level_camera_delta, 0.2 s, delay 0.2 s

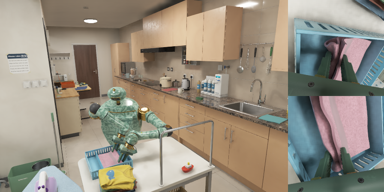R -270 783 1391, -43 86 -27, -79 -50 -36, 22. L -198 782 1239, -48 86 -16, -77 -50 -39, 22. Base. Camera 824, -1 22 97, 100 3 0

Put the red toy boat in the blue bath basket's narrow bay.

R507495504501500497505 L508496504502500496504 B500500500
